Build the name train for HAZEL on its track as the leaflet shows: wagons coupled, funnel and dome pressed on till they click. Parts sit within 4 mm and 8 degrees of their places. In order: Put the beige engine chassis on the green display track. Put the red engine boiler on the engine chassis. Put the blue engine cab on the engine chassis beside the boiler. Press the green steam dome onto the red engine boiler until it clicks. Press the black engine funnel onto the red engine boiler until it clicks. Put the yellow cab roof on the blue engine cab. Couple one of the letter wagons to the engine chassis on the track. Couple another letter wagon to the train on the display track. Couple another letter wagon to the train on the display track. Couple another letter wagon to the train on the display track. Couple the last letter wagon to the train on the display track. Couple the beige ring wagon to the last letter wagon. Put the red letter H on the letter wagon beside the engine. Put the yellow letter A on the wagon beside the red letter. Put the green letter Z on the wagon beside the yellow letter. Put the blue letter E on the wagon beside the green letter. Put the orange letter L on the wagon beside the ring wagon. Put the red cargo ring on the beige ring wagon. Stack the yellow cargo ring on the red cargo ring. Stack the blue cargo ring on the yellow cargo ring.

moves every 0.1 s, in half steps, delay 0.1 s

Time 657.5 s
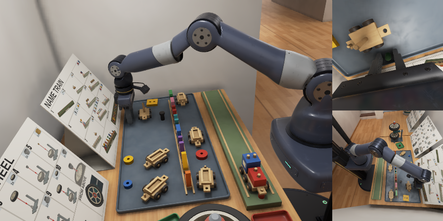C532 R447651477500600500498500400023e521560450

hold
hold
hold
R501488501
R501468501
R513446490500502500500
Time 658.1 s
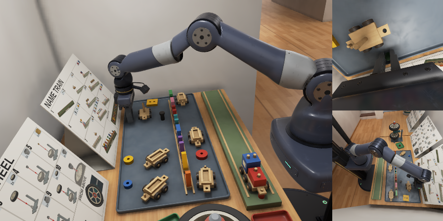C532 R447649478500600500498500400015e521559450

R532434470500506500500
R549432450500516500500
R562444438500524500500
R569454431499530499500
R571460429499532499500
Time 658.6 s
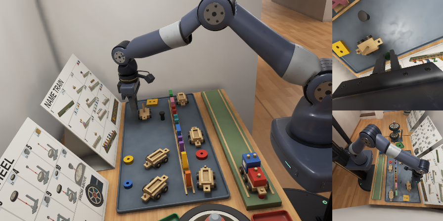C532 R458634466499600501485501401015e533537441

R571464429499532499500
R574466427500532500500
R575468428499534501500
R575470428497534500500
R574474427499532499500
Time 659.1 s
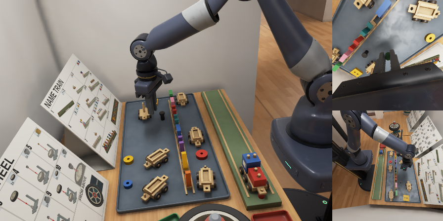C532 R477624447499600501455500411015e550520431

R574476427499532499500
R572478428499532499500
R574480427499532499500
R575482425499532499500
R574484427499532499500
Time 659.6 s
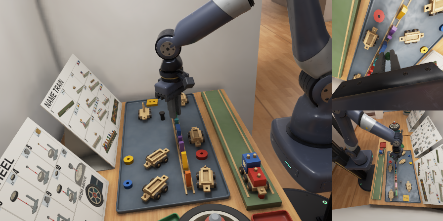C532 R497619427500600501430500428015e568511422

R575486425497532500500
R575488425499532501500
R575492425500534500500
R575496425499534499500
R574500424499532499500
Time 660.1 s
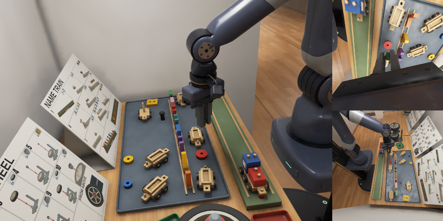C532 R517616407500600501412500453015e585506418

R574504424497532500500
R572512425497532500500
R572522428499532499500
R565536432499530499500
R552552445496524498500
